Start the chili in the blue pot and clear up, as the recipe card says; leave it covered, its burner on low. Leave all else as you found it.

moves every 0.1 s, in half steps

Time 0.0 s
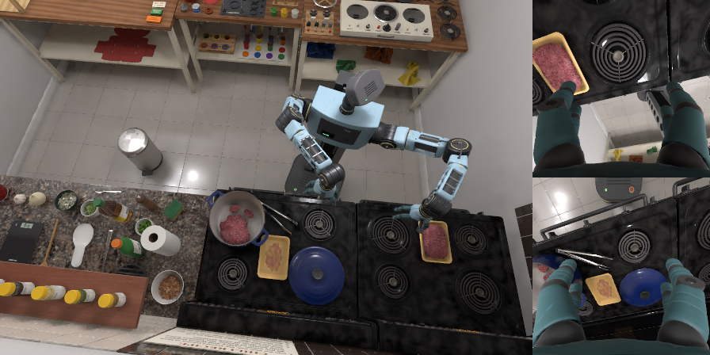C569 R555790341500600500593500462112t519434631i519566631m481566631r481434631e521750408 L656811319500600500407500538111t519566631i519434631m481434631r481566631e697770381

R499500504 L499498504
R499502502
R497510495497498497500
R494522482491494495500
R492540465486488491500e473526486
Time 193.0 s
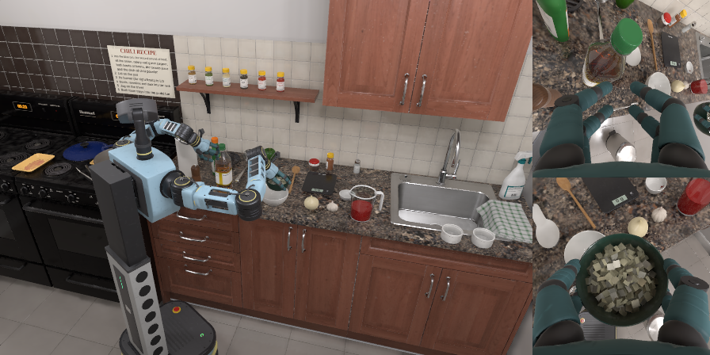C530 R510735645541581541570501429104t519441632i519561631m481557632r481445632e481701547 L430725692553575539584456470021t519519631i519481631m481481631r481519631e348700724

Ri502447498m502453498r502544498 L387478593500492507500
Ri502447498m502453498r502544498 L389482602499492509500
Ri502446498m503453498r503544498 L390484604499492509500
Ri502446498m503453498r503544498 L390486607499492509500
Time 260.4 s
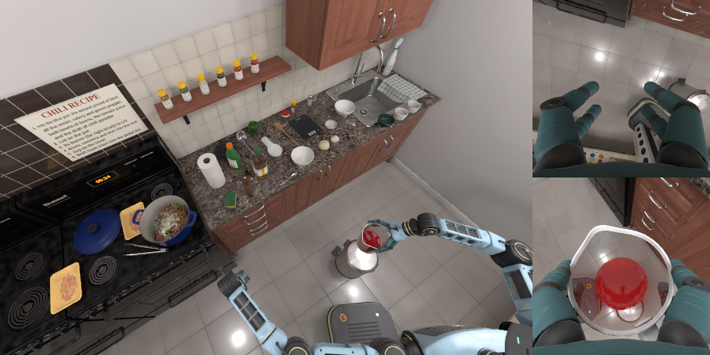C557 R609753325436577501502500600112t519433629i519567629m481560632r481438632e717721296 L447763277493599507572500570057t519537631i519464631m481463631r481537631e511711221

Ri502458505m502445498r502551501 B485554483
Ri502458505m502444498r502551501 B485551484
Rt498519505i502458505m502444498r502551501 B486549485
Ri502458505m502444498r502551501 B487546486
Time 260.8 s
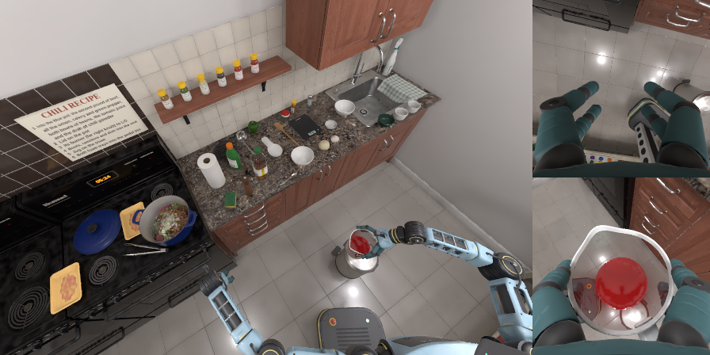C557 R594753318436577504507500600112t519433629i519567629m481560632r481438632e701721285 L430763278493599507575500566057t519537631i519464631m481463631r481537631e491711220

Ri502458505m502444498r502551501 B488543487
Ri502458505m502444498r502551501 B489540488
Ri502458505m502444498r502551501 B490536489
Ri502458505m502444498r502551501 B491533490
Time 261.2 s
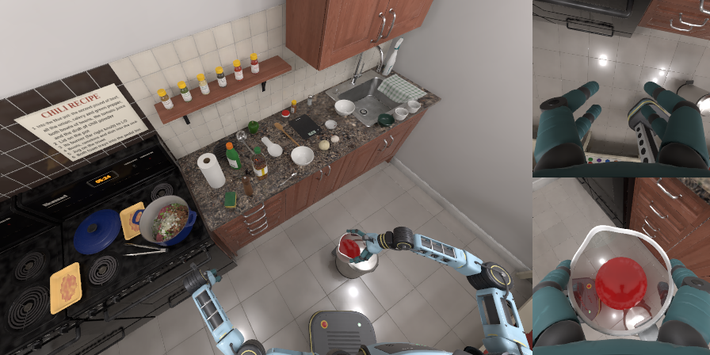C557 R582753314436577506510500599112t519433629i519567629m481560632r481438632e687721277 L417763279494600508577500564057t519537631i519464631m481463631r481537631e475711219

Ri502458505m502444498r502551501 B492529491
Ri502458505m502444498r502551501 B493525492
Ri502458505m502444498r502551501 B494521494
Ri502459505m502444498r502551501 B495517495
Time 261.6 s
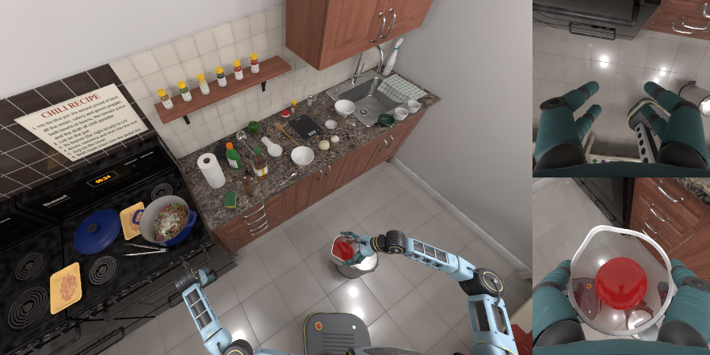C557 R575753312436577508512500599112t519433629i519567629m481560632r481438632e678721272 L409763280494599508578500562057t519537631i519464631m481463631r481537631e465711219

Ri502459505m502444498r502551501 B496513496
Ri502459505m502444498r502551501 B497509497
Ri502459505m502444498r502551501 B498505498
Ri502459505m502444498r502551501 B499503499
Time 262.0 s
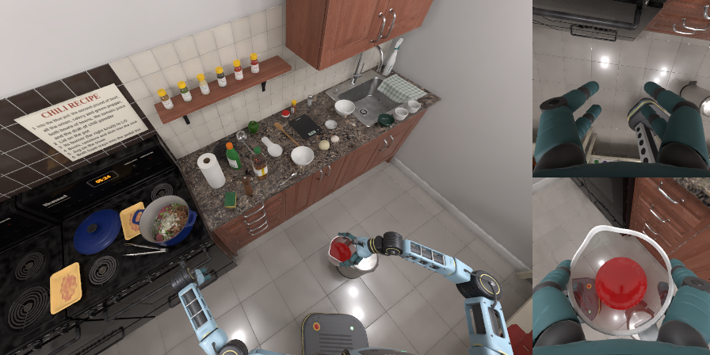C557 R572753311436577508513500599112t519433629i519567629m481560632r481438632e674721270 L406763281494599508579500561057t519537631i519464631m481463631r481537631e461711219

Ri502459505m502444498r502551501 B499503499
Ri502459505m502444498r502551501 B498507498
Ri502459505m502444498r502551501 B497511497
Ri502459505m502444498r502551501 B496516496
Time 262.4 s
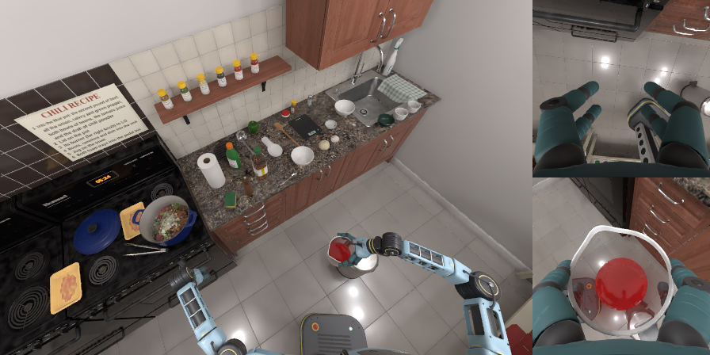C557 R570753311436577509514500599112t519433629i519567629m481560632r481438632e672721269 L404763281494599508579500561057t519537631i519464631m481463631r481537631e459711219

Ri502459505m502444498r502551501 B494519495
Ri502459505m502444498r502551501 B493523493
Ri502459505m502444498r502551501 B492527492
Ri502459505m502444498r502551501 B492531491
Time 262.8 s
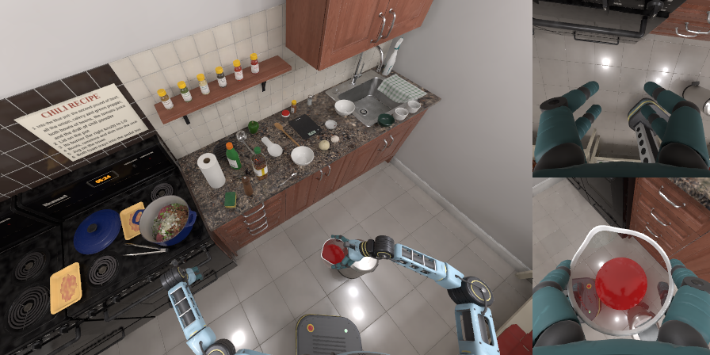C557 R562753308437577510516500599112t519433629i519567629m481560632r481438632e664721265 L395763282494599508580500559057t519537631i519464631m481463631r481537631e450711219

Ri502459505m502444498r502551501 B491534490
Ri502459505m502444498r502551501 B490537488
Ri502459505m502444498r502551501 B488541487
Ri502459505m502444498r502552501 B487544487
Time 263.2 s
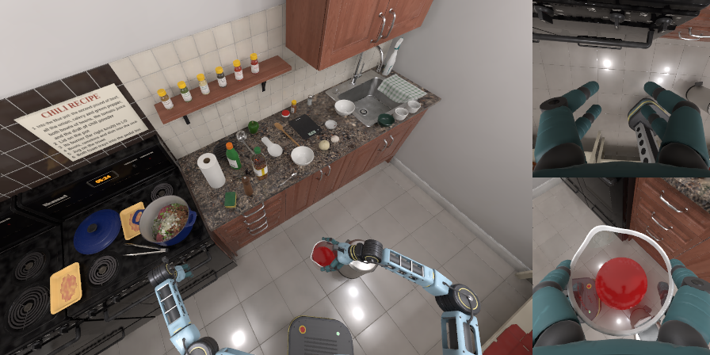C557 R550753305437577512519500598112t519433629i519567629m481560632r481438632e651721259 L382763285494599508582500557057t519537631i519464631m481463631r481537631e436711220

Ri502459505m502444498r502552501 B487547486
Ri502459505m502443498r502552501 B486550485
Ri502459505m502443498r502552501 B486553484
Ri502459505m502443498r502552501 B485555484
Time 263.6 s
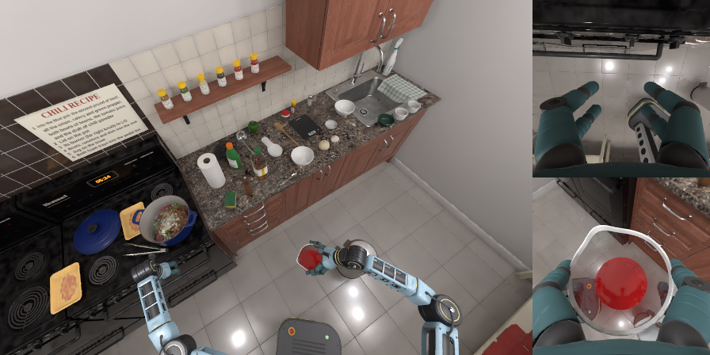C557 R534753302438577515523500597112t519433629i519566629m481560632r481438632e633721252 L365763289494599508585500553057t519537631i519464631m481463631r481537631e416711222

Rt498519505i502459505m502443498r502552501 B484557483
Ri502459505m502443498r502552501 B483559483
Ri502459505m502443497r502552501 B483561482
Ri502459505m502443497r502552501 B483563481
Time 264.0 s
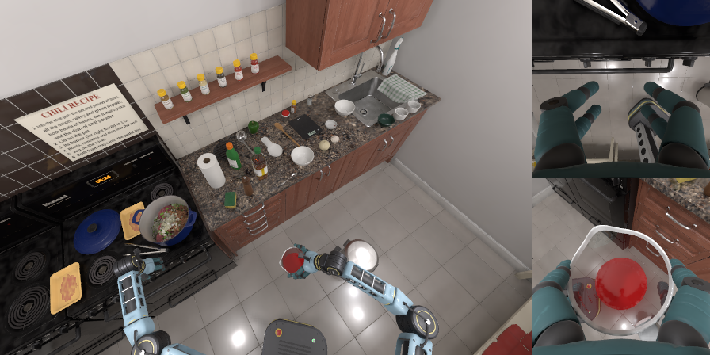C557 R514753299438577518528500596112t519433629i519566629m481560632r481438632e612721244 L346763294495599509587500549057t519537631i519464631m481463631r481537631e394711225

Ri502459505m502443497r502552501 B483564481
Ri502459505m502443497r502552501 B483565481
Ri502460505m502443497r502552501 B482566480
Ri502460505m502443497r502552501 B482567480
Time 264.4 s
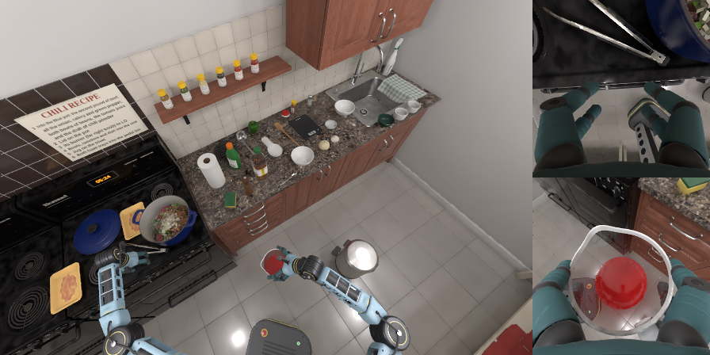C557 R493753297439577521533500594112t519433629i519566629m481560632r481438632e588721236 L325763302495599509590500543057t519537631i519464631m481463631r481537631e369711230

Ri502460505m502443497r502552501 B482568480
Ri502460505m502443497r502552501 B482568480
Ri502460505m502443497r502552501 B481567480
Ri502460505m502443497r502552501 B481566480
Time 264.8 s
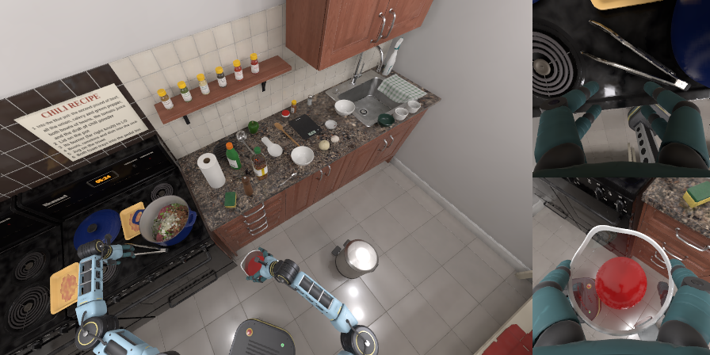C557 R471753296441577525539500592112t519433629i519566629m481560632r481438632e562721230 L303763311496600509592500538057t519537631i519464631m481463631r481537631e343711236

Ri502460505m502443497r502552501 B482566480
Ri502460505m502443497r502552501 B483566480
Ri502460505m502443497r502552501 B483565481
Ri502460505m502443497r502552501 B483563482
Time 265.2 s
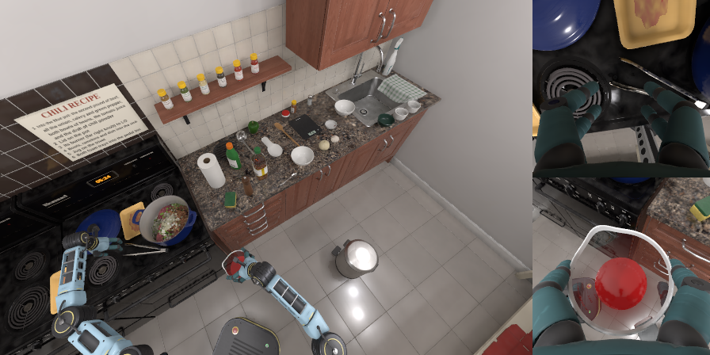C557 R450753296442577528544500590112t519433629i519566629m481560632r481438632e537721225 L283763321497599509594500533057t519537631i519464631m481463631r481537631e318711244

Ri502460505m502443497r502552501 B483561482
Ri502460505m502443497r502552501 B483559482
Rt498518505i502460505m502443497r502552501 B484558482
Ri502460505m502443497r502552501 B485556484
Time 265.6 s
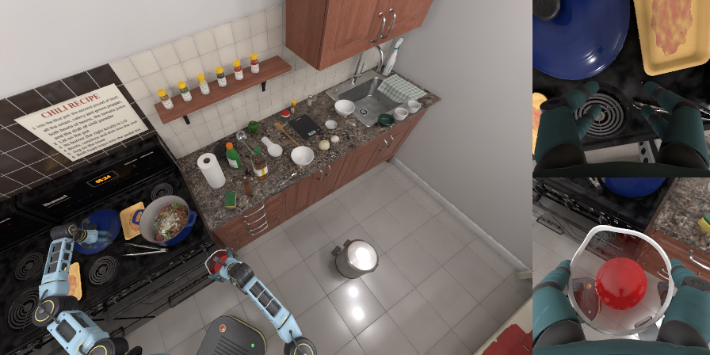C557 R431753297444577531548500587112t519433629i519566629m481560632r481438632e514721222 L265763330497599510596500528057t519537631i519464631m481463631r481537631e296711251

Ri502460505m502443497r502552501 B486553485
Ri502460505m502443497r502552501 B486550485
Ri502460505m502443497r502552501 B487547485
Ri502460505m502443497r502553501 B487544486
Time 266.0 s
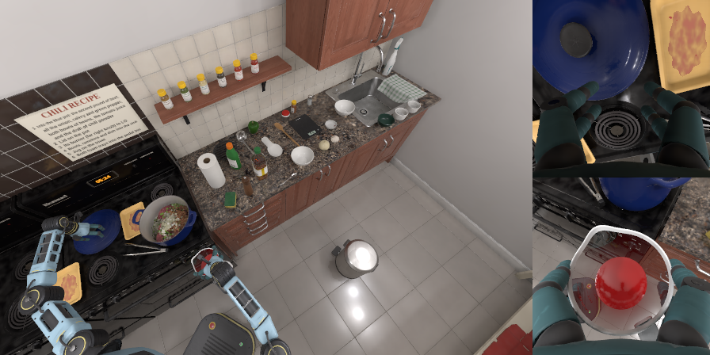C557 R415753299445577533552500585112t519433629i519566629m481560632r481438632e494721220 L251763339497600510597500524057t519537631i519464631m481463631r481537631e278711259

Ri502460505m502443497r502553501 B488541488
Ri502460505m502443497r502553501 B489538489
Ri502460505m502443497r502553501 B491535490
Ri502460505m502443497r502553501 B492531491
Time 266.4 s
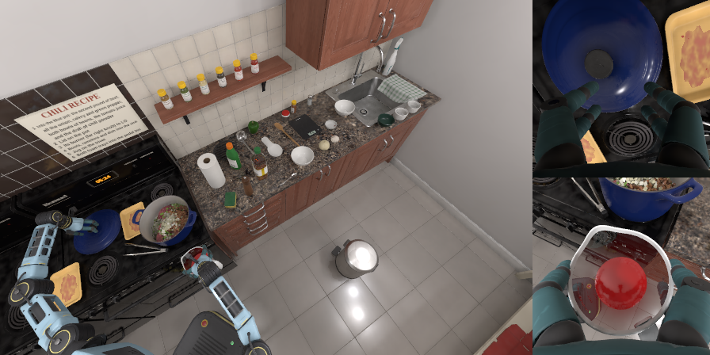C557 R404753301446577535555500584112t519433629i519566629m481560632r481437632e478721219 L241763345498599510598500521057t519537631i519464631m481463631r481537631e264711266

Ri502460505m502443497r502553501 B492527492
Ri502460505m502443497r502553501 B493523493
Ri502460505m502443497r502553501 B494520494
Ri502460505m502443497r502553501 B496516495
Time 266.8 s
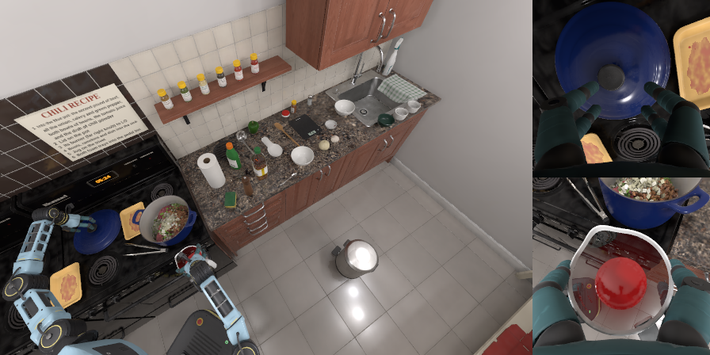C557 R395753302447577536556500583112t519433629i519566629m481560632r481437632e469721219 L234763350498599510598500519057t519537631i519464631m481463631r481537631e255711270

Ri502461505m502443497r502553501 B497512496
Ri502461505m502443497r502553501 B498508498
Ri502461505m502443497r502553501
Ri502461505m502443497r502553501
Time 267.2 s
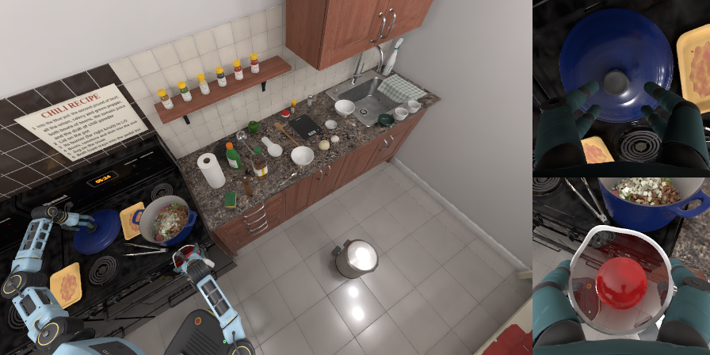C557 R393753303447577536557500582112t519433629i519566629m481560632r481437632e465721219 L231763352498600510598500519057t519537631i519464631m481463631r481537631e252711272

Ri502461505m502443497r502553501
Ri502461505m502443497r502553501
Ri502461505m502443497r502553501
Ri502461505m502443497r502553501
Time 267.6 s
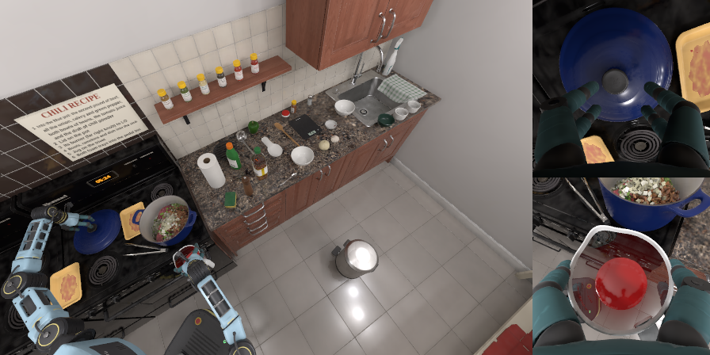C557 R393753303447577536557500582112t519433629i519566629m481560632r481437632e465721220 L232763352498599510598500519057t519537631i519464631m481463631r481537631e253711272

Ri502461505m502443497r502553501
Ri502461505m502443497r502553501
Ri502461505m502443497r502553501
Ri502461505m502443497r502553501
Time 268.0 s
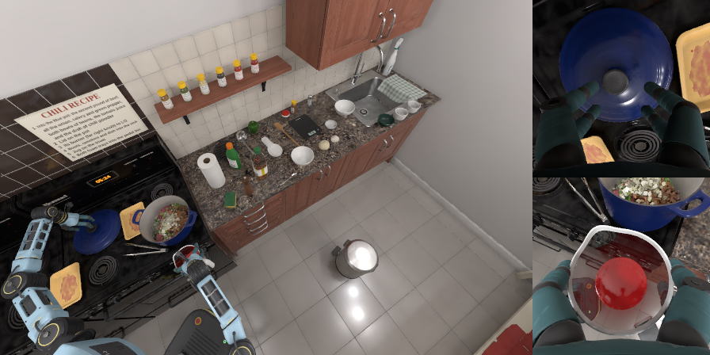C557 R393753303447577536557500582112t519433629i519566629m481560632r481437632e465721220 L232763352498599510598500519057t519537631i519464631m481463631r481537631e253711272

Ri502461505m502443497r502553501
Ri502461505m502442497r502553501
Ri502461505m502442497r502553501
Ri502461505m502442497r502553501 L497496497
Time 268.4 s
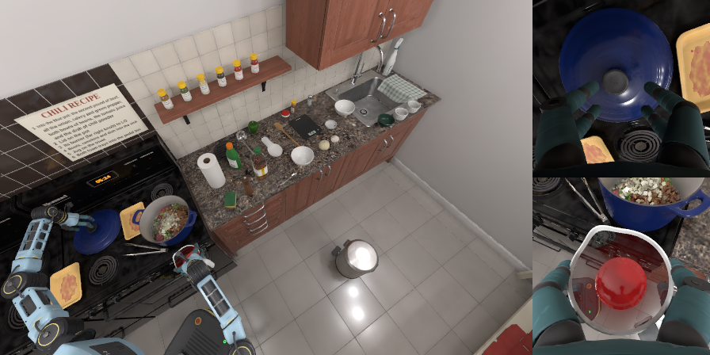C557 R393753303447577536557500582112t519433629i519566629m481560633r481437632e465721220 L232763352498599510598500519057t519537631i519464631m481463631r481537631e253711272

Ri502461505m502442497r502553501 L487494497
Ri502461505m502442497r502553501 L479494499
Ri502461505m502442497r502553501 L483494498
Ri502461505m502442497r502554501
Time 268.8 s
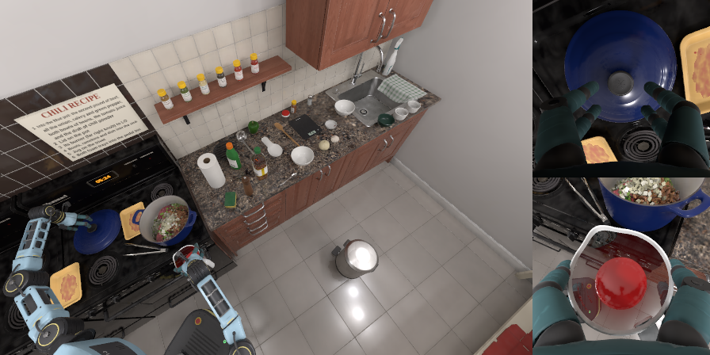C557 R393753303447577536557500582112t519433629i519566629m481560633r481437632e465721220 L229763352498600510598500519057t519537631i519464631m481463631r481537631e254711273

Ri502461505m502442497r502554501
Ri502461505m502442497r502554501
Ri502461505m502442497r502554501
Ri502461505m502442497r502554501 L501510496502500500500
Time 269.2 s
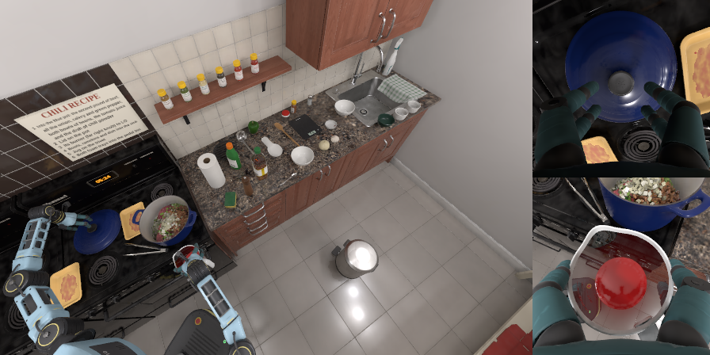C557 R393753303447577536557500582112t519433629i519566629m481560633r481437632e465721220 L229763352498599510598500519057t519537631i519464631m481463631r481537631e254711273

Ri502461505m502442497r502554501 L500538498
Ri502462505m502442497r502554501 L500566498
Ri502462505m502442497r502554501 L500584500
Ri502462505m502442497r502554501 L500584498
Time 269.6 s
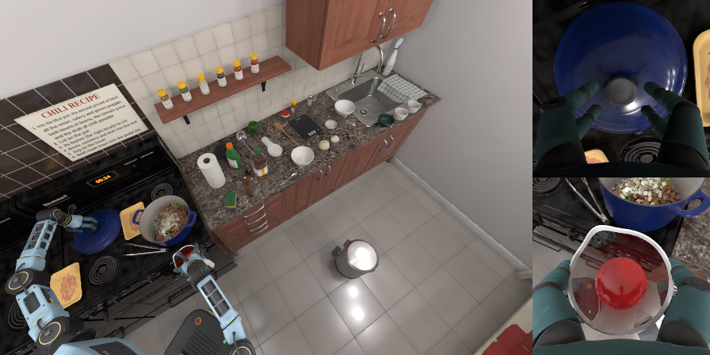C557 R393753303447577536557500582112t519433629i519566629m481560633r481437632e465721220 L229774353498599510598500519057t519537631i519464631m481463631r481537631e254712274

Ri502462505m502442497r502554501 L501564496
Ri502462505m502442497r502554501 L501540494
Ri502462505m502442497r502554500
Ri502462505m502442497r502554500 L501504496
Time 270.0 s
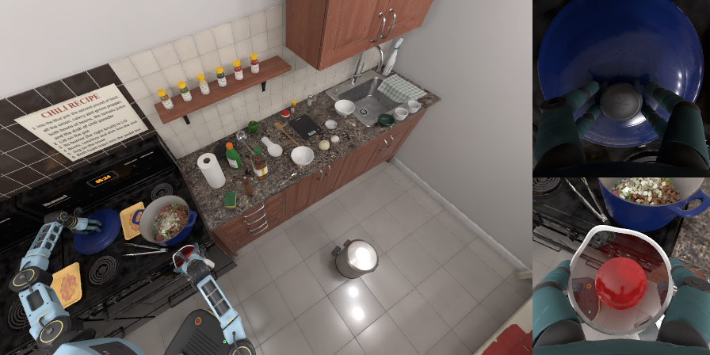C557 R393753303447577536557500582112t519433629i519566629m481560633r481437632e465721219 L229781353498599510598500519057t519537631i519464631m481463631r481537631e255713275

Ri502462505m502442497r502554500
Ri502462505m502442497r502554500 Lt500495500i500505500m500505500r500495500
Ri502462505m502442497r502554500
Ri502462505m502442497r502554500 Lt500495500i500505500r500495500
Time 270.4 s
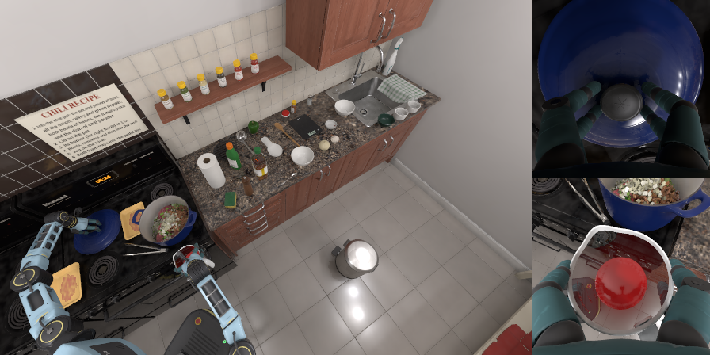C557 R393753303447577536557500582112t519433629i519566629m481560633r481437632e465721220 L228782353498599510598500519049t519533631i519467631m481467631r481533631e255714275

Ri502462505m502442497r502554500 Lt500495500i500505500m500505500r500495500
Ri502462505m502442497r502554500 Lt500495500i500505500m500505500r500495500
Rt499518505i502462505m502442497r502554500 Lt500495500i500505500m500506500r500495500
Ri502462505m502442497r502554500 Lt500495500i500505500m500506500r500495500
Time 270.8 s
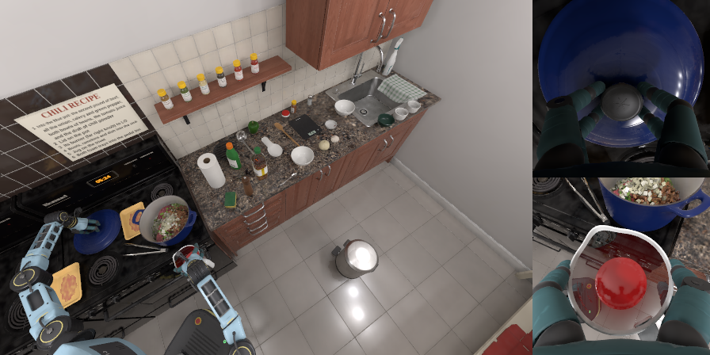C557 R393753303447577536557500582112t519433629i519566629m481560633r481437632e465721220 L228781353498599510598500519039t519527631i519472631m481472632r481528631e255714275

Ri502462505m502442497r502554500 Lt500495500i500505500m500506500r500495500
Ri502462505m502442497r502554500 Lt500499500i500505500m500506500r500495500
Ri502462505m502442497r502555500 Li500502500m500506500r500495500
Ri502462505m502442497r502555500 Li500500499m500506500r500495500
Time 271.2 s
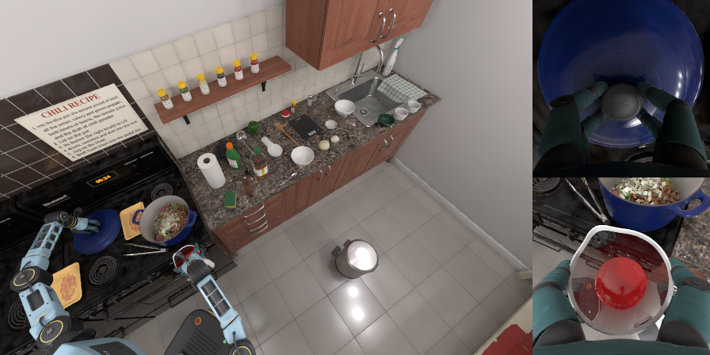C557 R393753303447577536557500582112t519433629i519566629m481560633r481437632e465721220 L228782353498599510598500519035t519526631i519475631m481478632r481524631e255714275

Ri502462505m502442497r502555500 Lt500495499i500506499m500506499r500496499
Ri502462505m502442497r502555500 Lt500484495i500522493m500520492r500480493
Ri502462505m502442497r502555500 Lt500478492i500531487m500529486r500471487
Ri502462505m502442497r502555500 Li500530487m500528486r500472487
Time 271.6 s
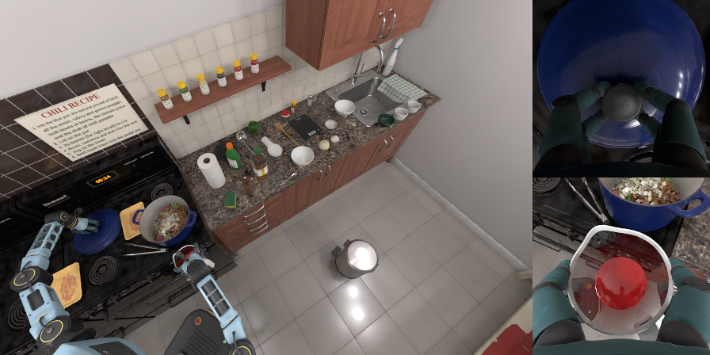C557 R393753303447577536557500582112t519433629i519566629m481560633r481437632e465721220 L228782353498599510598500518027t519522630i519479630m481482630r481520630e255714275

Ri502462505m502442497r502555500
Ri502462505m502442497r502555500 Lt499479491i500532484m500529485r500470485
Ri502462505m502442497r502555500 Lt499477490i500535481m500532482r500467482
Ri502462505m502442497r502555500 Lt499475489i500537479m500534480r500465480
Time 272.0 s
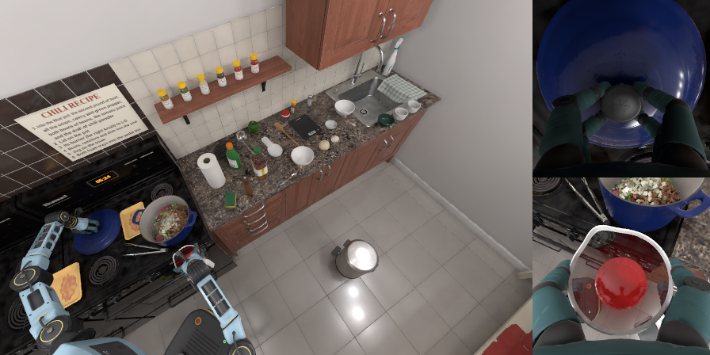C557 R393753303447577536557500582112t519433629i519566629m481560633r481437632e466721219 L228782353498599510598500518025t519521630i519480630m481483629r481519629e255714275

Ri502462505m502442497r502555500
Ri502462505m502442497r502555500 L503488495t499476490m500533481r500466481
Ri502462505m502442497r502555500 L503480495
Ri502463505m502442497r502555500 L503466495
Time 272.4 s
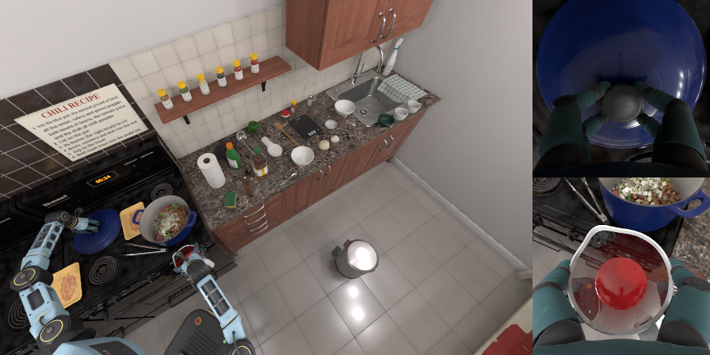C557 R393753303447577536557500582112t519433629i519566629m481560633r481437632e466721219 L228782353498600510598500518025t519521630i519480630m481483629r481518629e255714275

Ri502463505m502442497r502555500 L503444495504500501500
Ri502463505m502442497r502555500 L504426493
Ri502463505m502442497r502555500 L506420490
Ri502463505m502442497r502555500 L506418490
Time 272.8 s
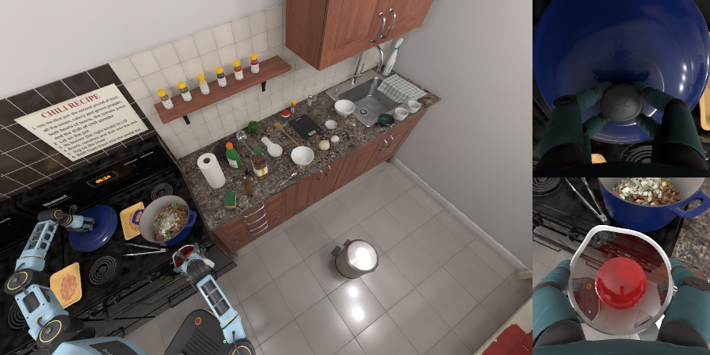C557 R393753303447577536557500582112t519433629i519566629m481560633r481437632e466721219 L228772353498599511598500518023t520520629i519481630m481487628r481514628e253712273

Ri502463505m502442497r502555500 L504442493m500529484r500471484
Ri502463505m502442497r502555500 Lm500527485r500474485
Ri502463505m502442497r502555500 Lm500518491r500483491
Ri502463505m502442497r502555500 Lt499473488m501514493r501487493
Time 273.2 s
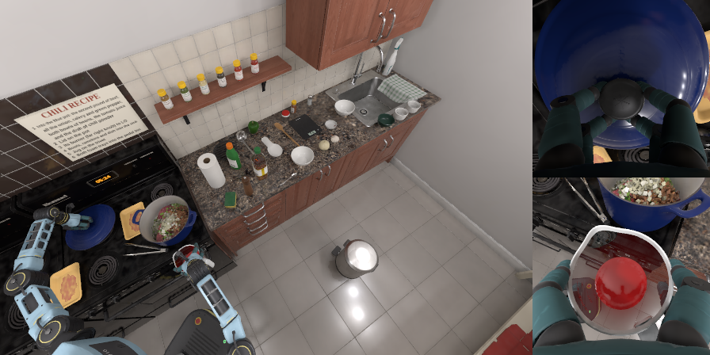C557 R393753303447577536557500582112t519433629i519566629m481560633r481437632e466721219 L228768353498599511598500518030t519523630i519477630m481494625r481506625e253711273

Ri502463505m502442497r502555500
R511490493i502463505m502442497r502555500 L511478487
R526478498500502500500i502463505m502442497r502555500 L527468477502502500500i501540478m501514494r501487494
R549460507502504501500i502463505m502442497r502555500 L550452461502506500500
